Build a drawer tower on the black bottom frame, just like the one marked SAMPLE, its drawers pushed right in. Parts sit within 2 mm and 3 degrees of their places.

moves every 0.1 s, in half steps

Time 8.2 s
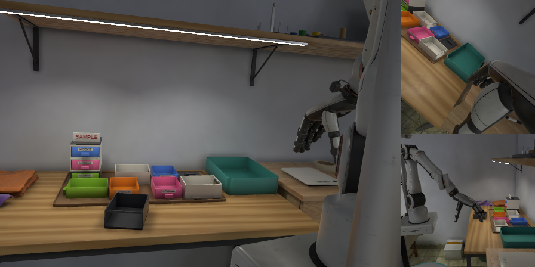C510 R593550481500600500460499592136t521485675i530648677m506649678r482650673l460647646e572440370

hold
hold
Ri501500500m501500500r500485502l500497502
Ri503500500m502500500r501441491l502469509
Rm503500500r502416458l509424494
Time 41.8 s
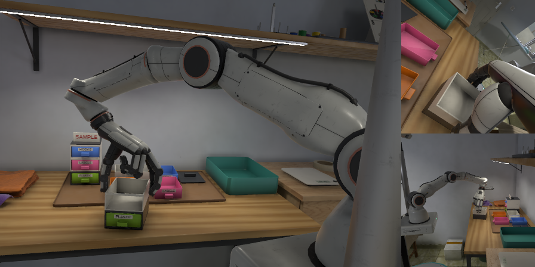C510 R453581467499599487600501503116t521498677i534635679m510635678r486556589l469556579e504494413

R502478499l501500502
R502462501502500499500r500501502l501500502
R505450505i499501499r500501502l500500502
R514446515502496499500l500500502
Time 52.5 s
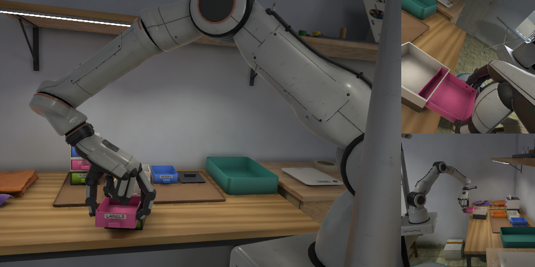C510 R454582429500600503600500503090t521510677i534621678m509621678r486555584l469559572e507472390

R503498510
R502498522498500501500
R503498534
R502498541
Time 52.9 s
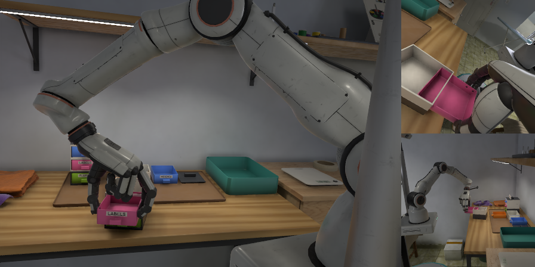C510 R454582433500600502600500503090t521510677i534621678m509621678r486555584l469559572e507473392

R501498543500498500500
R500498541
R501498535
R502498524
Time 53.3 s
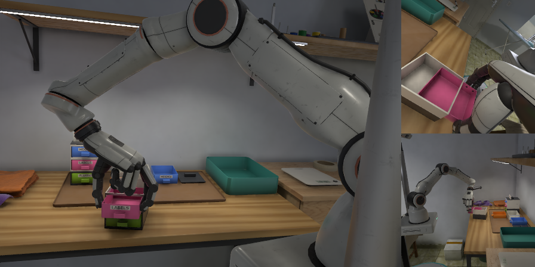C510 R454582442500600501600500504090t521510677i534621678m509621678r486555584l469559572e506476396

R501498512
hold
hold
hold
Rt501517500i499492500m500492499r500499501
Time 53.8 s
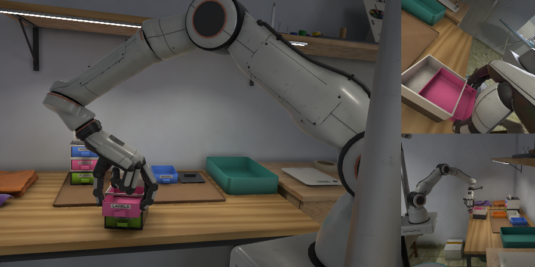C510 R454582444500600501600500504090t521510677i534621678m509621678r486555584l469559572e506477397

Rt501500500i500500501m500499500r500500501
Rt500499500i500501500m500501500r500501500
Rt500499500i500502500m500502500r500501500
Rt500499500i500502500m500502500l499500500
Rt500498500i500503500m500503500
Rt500493500i500507500m500508500r501500503l500498504
Rt500494500m500507500
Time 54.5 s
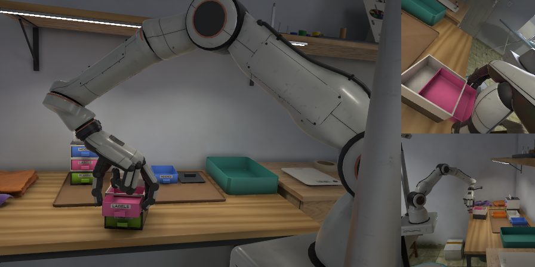C510 R454582444500600501600500504104t522503677i534629679m509629678r486555586l468558574e506477397

Rr500502506l501497508
Rt499500500r499501505l501499504
R503498489500502500500r499501505
R503498472500504500500l501500502
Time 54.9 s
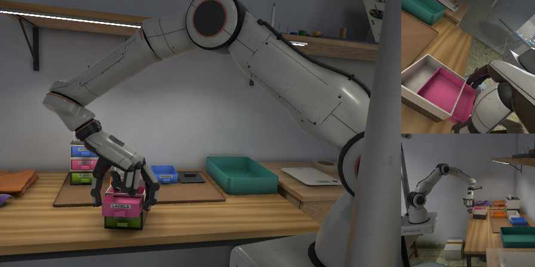C510 R454582443500600501600500503108t521502677i534631678m509631678r486557592l469556579e506476397

R507498455500508500500r500501502
R515500445500512500500l501500502
R527504445500518500500r500500501l501500502
R541506450500522500500l500500503
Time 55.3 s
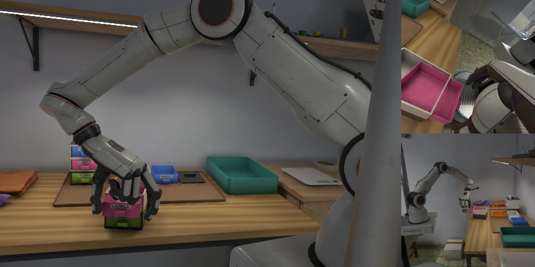C510 R458583432500600502600500492108t521502677i534631678m509631678r486557594l470556582e508473393

R550506462498520501500
R553506480498514501500l500499502
R546504501498508501500
R537502515
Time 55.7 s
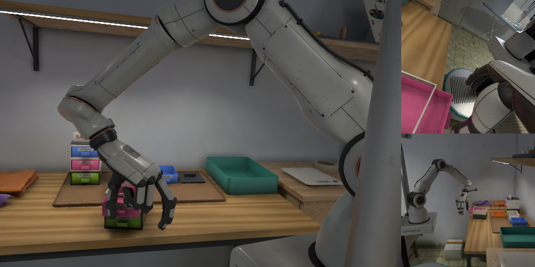C510 R468585429499600502598501483108t521502677i534631678m509631678r486557594l469555585e513467392

R523500531l501500500
R511500541
R503500545499500498500
R500500541
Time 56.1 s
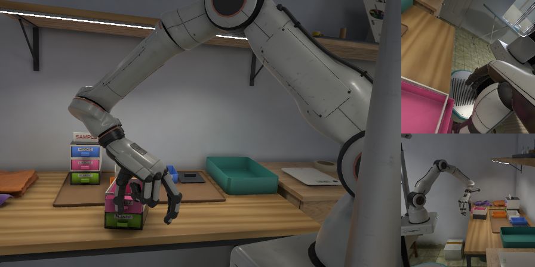C510 R470585437500600501598500483108t521502677i534631678m509631678r486557594l470555585e514468396

R500498533
R502498522
R501498512
hold
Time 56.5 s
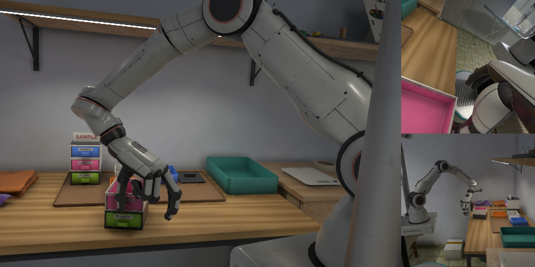C510 R469585442501600501598500483108t520502677i534631678m509631678r486557594l470555585e513470399

Rt501500500
Rt502500500
hold
R501492498500498500500t501505500i500496500m500495500
R497482497500492500500t501511500i500491500m500489500
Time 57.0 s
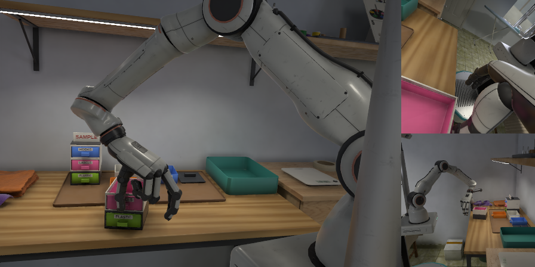C510 R469585441500600501599500484106t521503677i534630678m509630678r486557594l470555585e513469398

R492468500502484499500t501512500i500490500m500488500
R486454508502476499500t500511500i500490500m500488500
R484446517502470499500t500510500i500489500m500488500
R484444525502464499500t500510500i500489500m500488500
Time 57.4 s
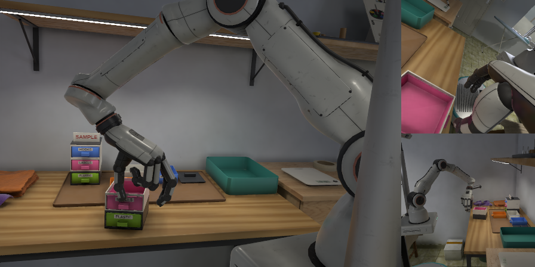C510 R466576443500600502600500500077t521517677i534617678m509614678r486557594l470555585e515466395

R486450535502462501500t500510500i500489500m500488500
R493458543502464501500t500509500i500487500m500488500
R496464549504464499500t500509500i500487500m500488500
R498468550504464501500t500509500i500486500m500487500
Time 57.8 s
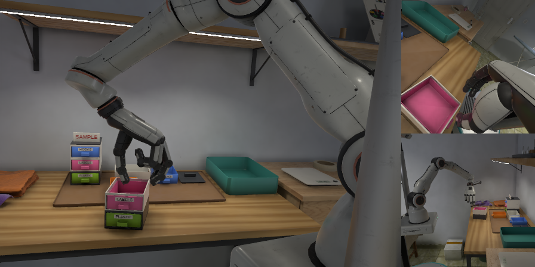C510 R464567453499600503596500529049t521529677i534601679m509599678r486557594l470555585e518463393

R498470550502464501500t500510500i500486500m500487500
R501470551502464501500t500510500i500493500m500494500
R499470552504462501500t500511500i500494500m500496500
R499470552505462503500t500501499i500496499m500498499
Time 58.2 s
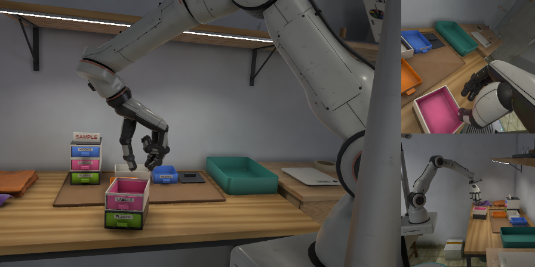C510 R463561464498600504584500554026t522541677i534589679m509588678r486557594l470555585e523459393

R499472552503464503500t501509498i499492498m500493498r500501497l500500498
R498476554502464501500t500503500i500499500m500499500r500501500l500500501
R493484562503464503500t500503501r500500501l500500501
R489498571503464503500t499498501
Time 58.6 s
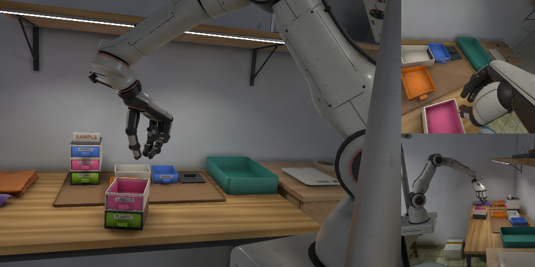C510 R462556477495600503566500576017t522546676i534585678m509585678r486558594l470555585e528456394

R486512580503464503500t499501500i500501500
R481524586503464505500
R478530590503464505500
R478530592503464505500t500501500
